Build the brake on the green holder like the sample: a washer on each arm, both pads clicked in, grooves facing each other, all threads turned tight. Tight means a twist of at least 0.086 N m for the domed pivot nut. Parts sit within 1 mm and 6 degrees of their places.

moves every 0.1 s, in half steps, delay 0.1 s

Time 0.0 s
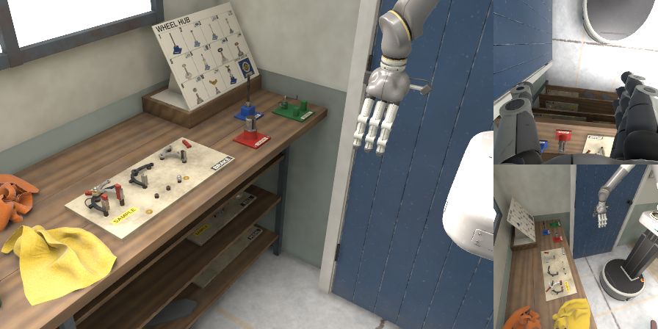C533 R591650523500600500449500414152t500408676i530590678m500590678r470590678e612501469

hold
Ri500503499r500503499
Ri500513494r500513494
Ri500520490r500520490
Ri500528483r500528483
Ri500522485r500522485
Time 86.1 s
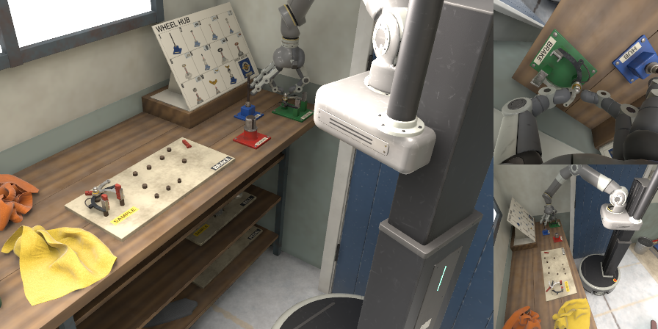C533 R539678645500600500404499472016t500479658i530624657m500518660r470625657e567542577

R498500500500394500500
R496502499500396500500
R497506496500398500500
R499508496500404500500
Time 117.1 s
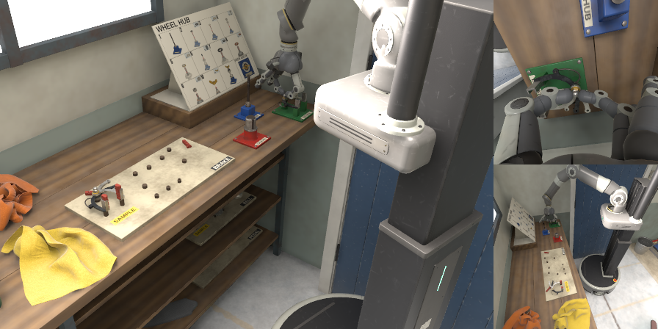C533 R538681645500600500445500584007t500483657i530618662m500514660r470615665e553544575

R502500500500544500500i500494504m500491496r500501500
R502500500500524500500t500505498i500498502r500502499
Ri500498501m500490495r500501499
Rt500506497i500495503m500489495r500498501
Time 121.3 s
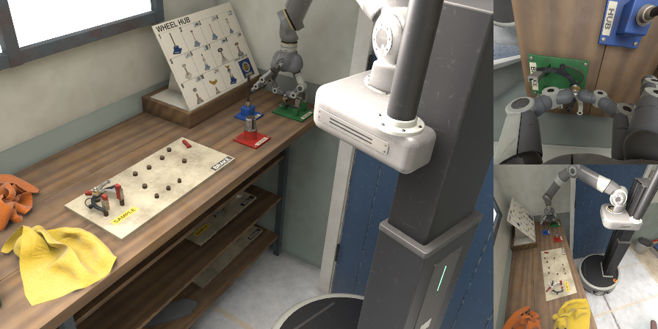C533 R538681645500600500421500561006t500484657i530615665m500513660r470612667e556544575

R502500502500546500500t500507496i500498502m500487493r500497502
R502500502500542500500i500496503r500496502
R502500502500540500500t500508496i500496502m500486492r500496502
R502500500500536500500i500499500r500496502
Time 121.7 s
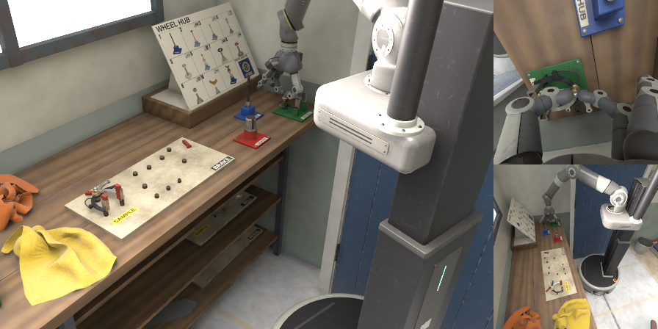C533 R538681645499600500444500583005t500484658i530612668m500513660r470609669e553544575

R502500500500534500500t500509495i500498501m500485491r500497502
R502502500500530500500i500495503m500484490r500497502
R504500499500516500500
Rt500510494i500495503m500483489r500497502
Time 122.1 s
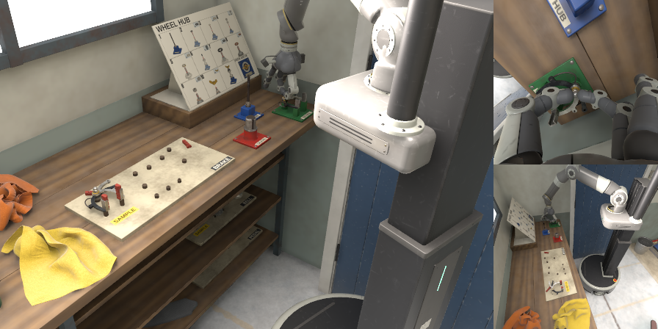C533 R538681645499600500469500595005t500484658i530606671m500513660r470604672e551545574

Ri500495502m500482489r500497502
hold
Rt500508495i500498501m500485491r500498501
Rt500503499i500502499m500495498r500500499
Rt500499500i500503499m500501500r500502499
Rt500498500m500502500
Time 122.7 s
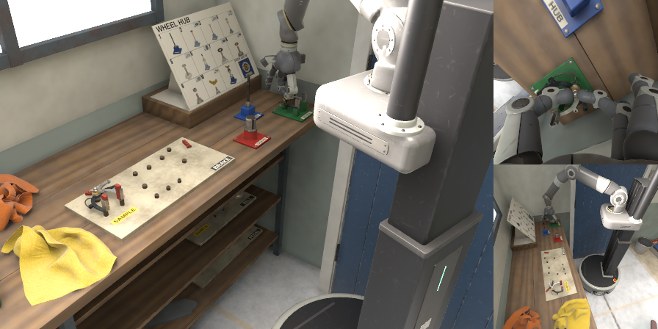C533 R538681645499600500469500595006t500484658i530601673m500513660r470600674e551545574

R502502500t500496500m500504500
Rt500495500m500504500
Rt500497500
R498500500500500500500t500498500i500509495r500509495
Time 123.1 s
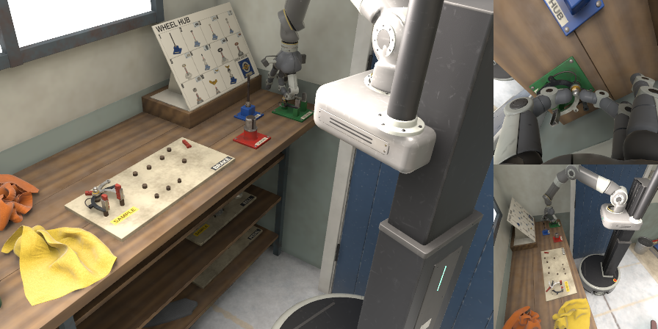C533 R539682645500600500469500595012t500481658i530604672m500517660r470603673e551545574

Ri500515490r500514490
R500498500i500514490r500516488
R500496498500496500500i500509493r500510491
R501492496500476500500i500508493r500511491
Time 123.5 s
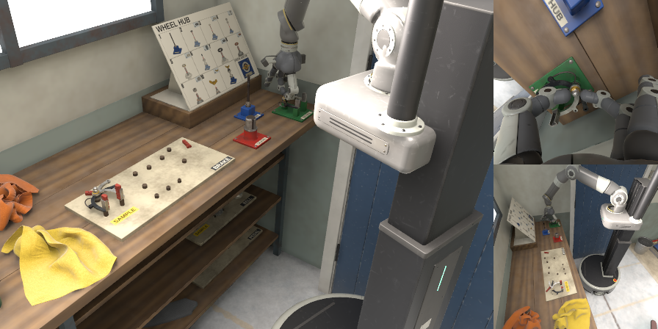C533 R539681645500600500469500595015t500480657i530616664m500518661r470613666e551545574

R503486495500454500500
R504486497500432500500
R504492497500418500500i500502498
R500502500500416500500
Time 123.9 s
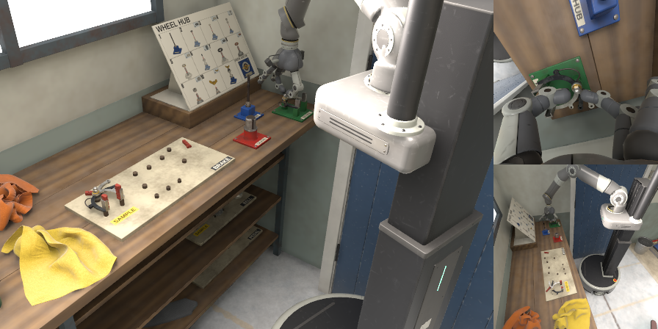C533 R539679644499600500433500574015t500479658i530624658m500518661r470624658e556542575

R497508505500422500500r500501499
R497510505500436500500
R498510500500452500500t500504500m500495499
R498508498500474500500t500505500m500494499
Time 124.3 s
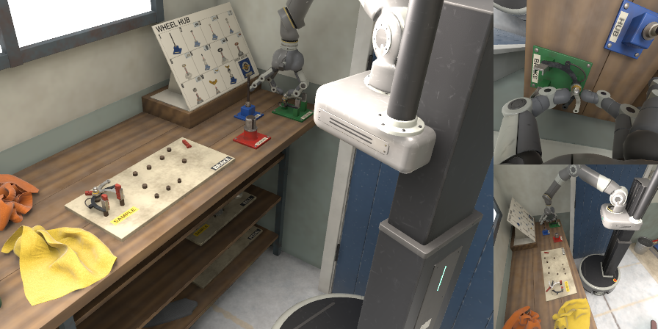C533 R539680645499600500404500528015t500479658i530624657m500518661r470624658e561544577

R500506500
Rt500504500m500495500
Rt500499500m500499500
Rt500503498i500497503m500492496r500499500
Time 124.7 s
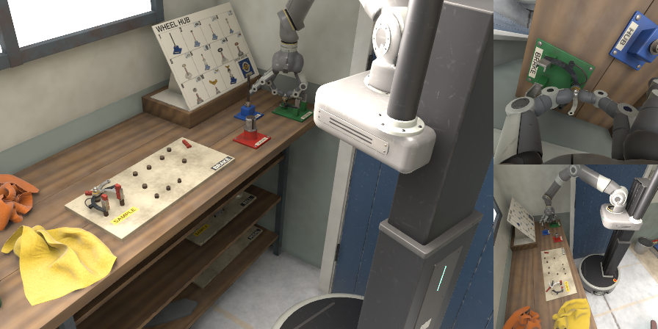C533 R538681645499600500402499521006t500484658i530624657m500514660r470623658e561544577

R500502500500504500500t500507495i500494505m500485491r500496503
R500502500500520500500t500511493i500493506m500480487r500493506
R502500502500536500500i500492506m500481488r500493505
R500500502500544500500t500512494i500492506m500479488r500495504
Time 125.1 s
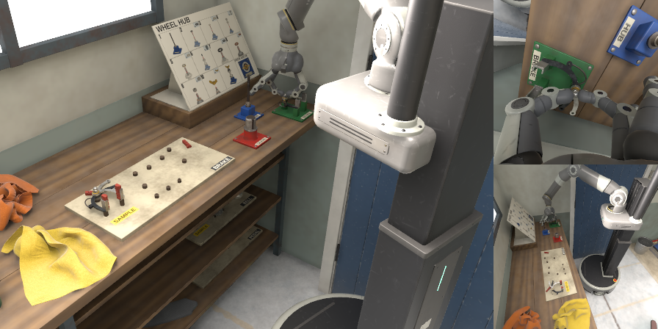C533 R538681645499600500406499535006t500484657i530617663m500513660r470614666e560544577

R502500502500544500500i500492506r500495503
R502500502500542500500t500512493i500492505r500494504
R502502502500540500500i500492505m500479487
R502502502500538500500i500492505r500494503
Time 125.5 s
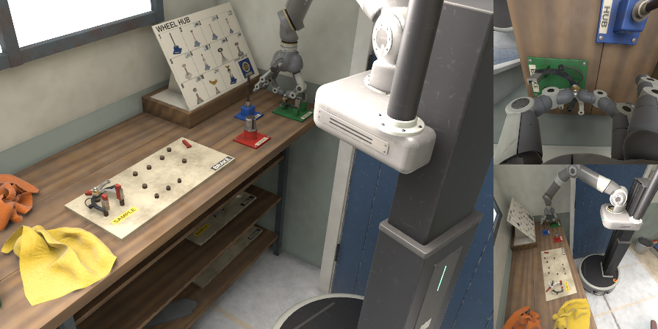C533 R538681645499600500422499563005t500484658i530607670m500513660r470607670e557544576

R502502502500534498500i500492505
R502502500500532498500i500492504r500496502
R502502500500528500500r500494503
R502502500500516500500i500496502r500494503
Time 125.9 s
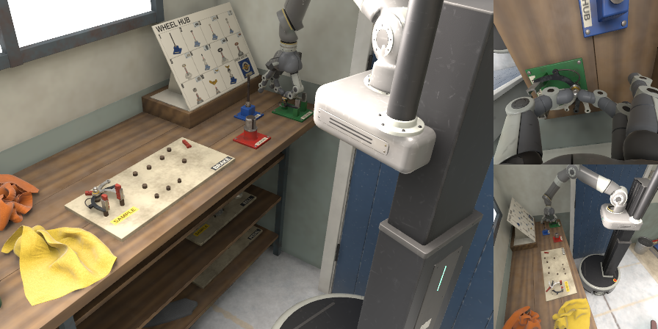C533 R538681645500600500440500580005t500484658i530598675m500513660r470602673e554544575

Ri500496501
R502502500500502500500i500497501r500496501
hold
R502502500500502500500
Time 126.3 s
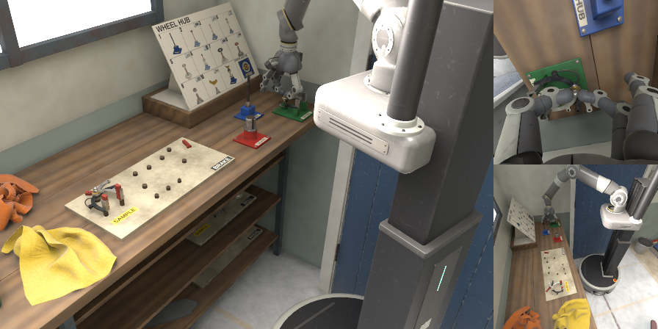C533 R538681645500600500442500581005t500484658i530594676m500513660r470595676e554544575

R502502500500512500500
R502502500500524500500
R502502500500528500500
R502502500500528500500
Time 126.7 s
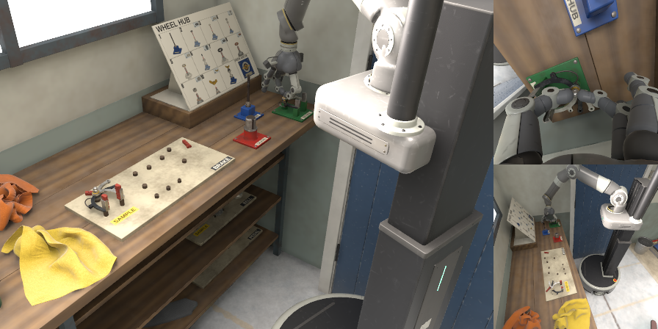C533 R538681645500600500454499589006t500484658i530594676m500513660r470595676e552544574

R502502500498526500500
R502502500498522500500
R502502500500514500500
hold
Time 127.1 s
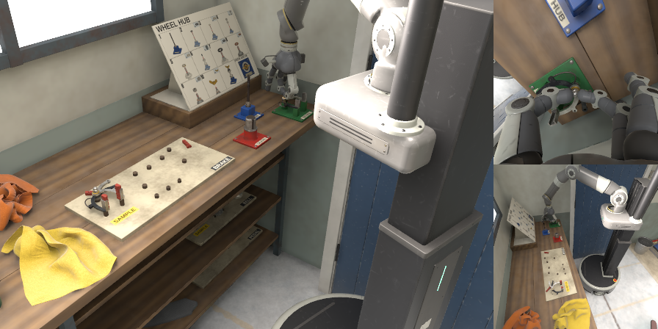C533 R538681645500600500468500595006t500484658i530594676m500513661r470595676e551545574

hold
Rt500509495m500483490
Rt500503498m500494497
Rt500499500m500501500
Rt500498500m500502500
Rt500496500m500504500
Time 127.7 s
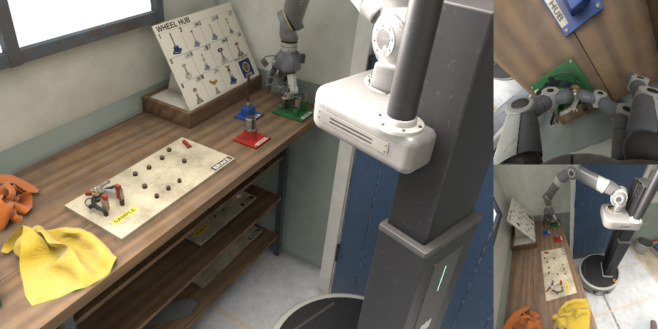C533 R539681645500600500469500595008t500483658i530594676m500514661r470595676e551545574

Rt500495500m500505500
Ri500502499m500505500r500502499
Rt500498500i500511494m500502500r500511495
Ri500520489r500516491
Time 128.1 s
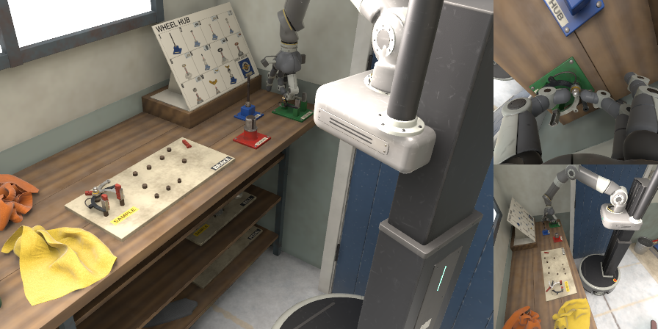C533 R539682645500600500469500595017t500479658i530595676m500519661r470596675e551545574

Ri500520488r500521488
R500496500t500501500i500514491r500518488
R500482500t500501500i500511492r500512491
R497464496t500498500i500508493m500502499r500506495
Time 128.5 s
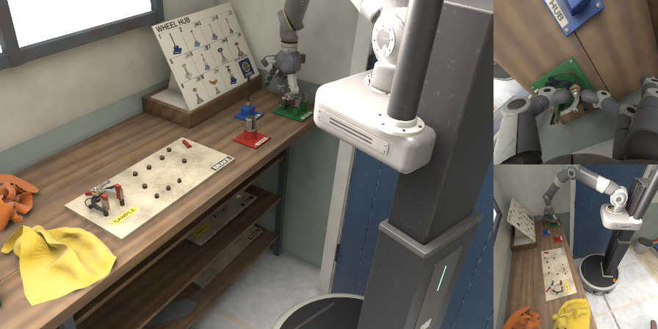C533 R539680645500600500469500595016t500479658i530619662m500519661r470620661e551544574

R485446487t500497500i500506495r500505496e485460476
R472436473500496498500
R455430460502486498500
R441426448501474496500
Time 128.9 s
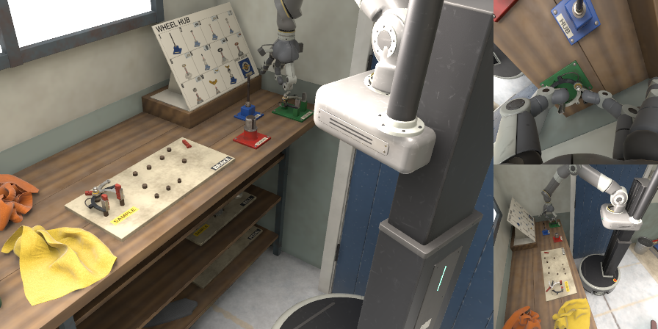C533 R533666640500600501464499593021t500476658i530625657m500521660r470624657e547532566

R433428438503460493500
R428436433506448491500
R423446429508440490500
R420456426509438492500
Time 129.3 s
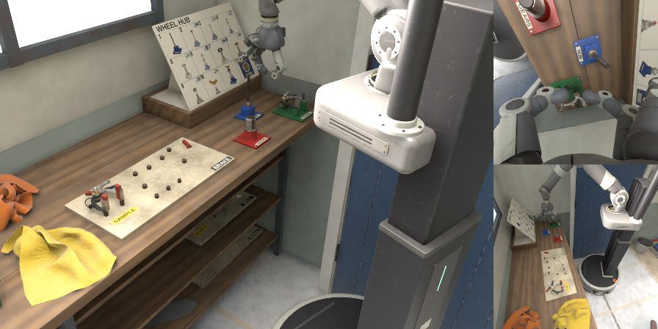C533 R517652625504600507432497573021t500476658i530625657m500521660r470625657e541517552

R418468422509438492500
R415478421511438494500
R415490421511436496500
R415502421512436498500
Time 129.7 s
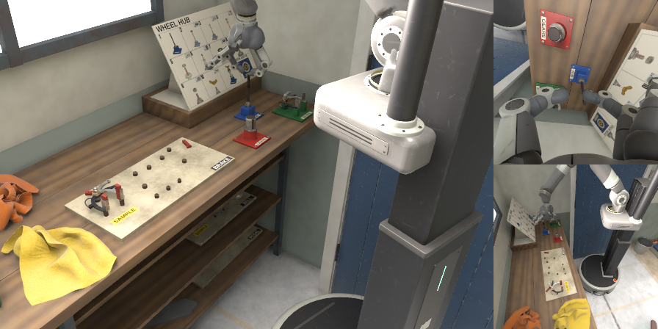C533 R498647608502598518405496531021t500476658i530625657m500521660r470625657e536509538

R418516422512438500500
R420530424513438502500
R423546428513438504500
R427558431511438504500
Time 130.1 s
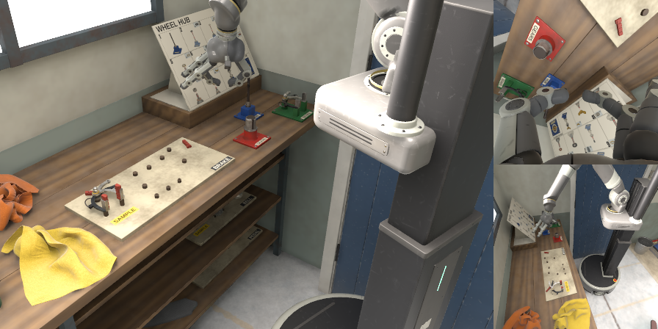C533 R480653591491596526402495482021t500476658i530625657m500521660r470625657e530508531

R435568437509438506500
R440576444510440508500
R445578448508450509500
R450576453505462507500
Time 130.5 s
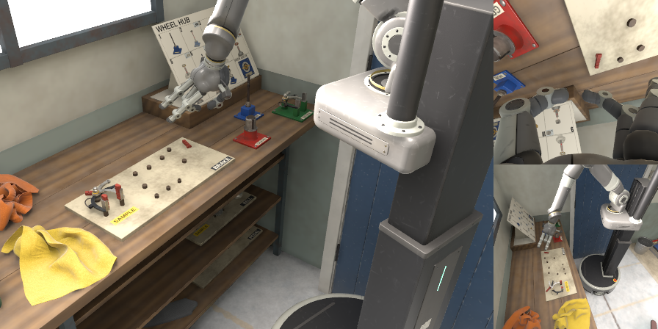C533 R467667579476594525417494445021t500476658i530625657m500521660r470625657e523515530

R458568461503476506500
R468558470501488504500
R476546480500496502500
R486536489
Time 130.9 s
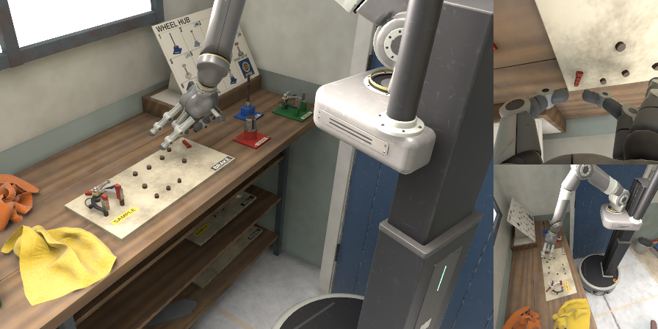C533 R458683570470593523427493432021t500476658i530625657m500521660r470625657e510529527

R493520495
R500506498
hold
hold
